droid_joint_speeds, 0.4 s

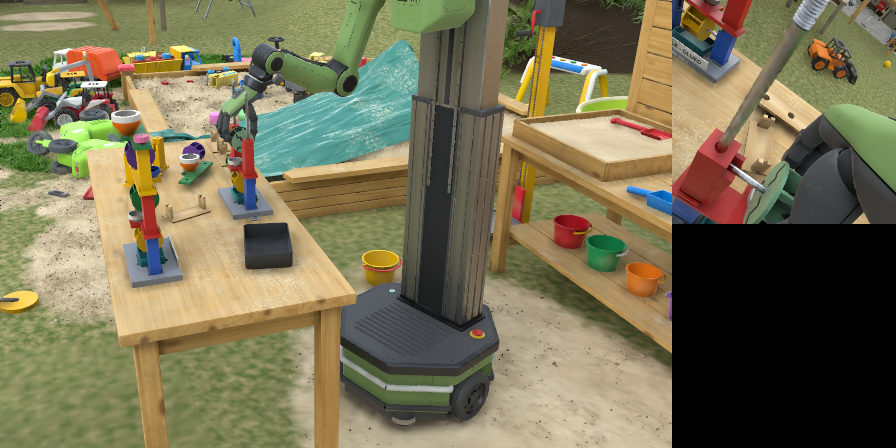R joints 7 12 108 -85 23, 495 -244 191, -8 3 -100, 93 -36 -9, 38, tips 16 18 124, 20 72 125, 4 69 125, -12 79 122. Torso joints 807. Base. Camera 1552 1247 776, -62 -66 -42, -73 68 1

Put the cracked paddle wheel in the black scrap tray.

[0.01, 0.00, 0.03, -0.04, 0.00, 0.76, 0.000, 0.000, 0.000, 0.000, 0.000, 0.000, 0.000, 0.000, 0.000, 0.000, 0.000, 0.000, 0.092, 0.000, 0.000, 0.000]
